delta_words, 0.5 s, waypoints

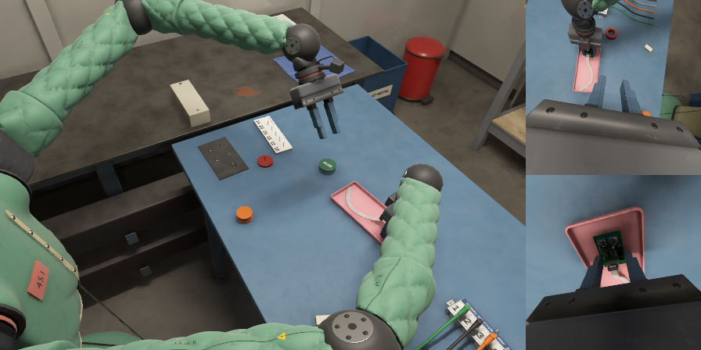R 338 876 619, -7 99 10, -81 0 -58, 39. L 154 621 721, 33 75 -57, -87 0 -50, 27. Camera 894, 0 73 68, 100 0 0

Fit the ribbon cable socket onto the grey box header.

R up 3 near 1 open 11 L right 0
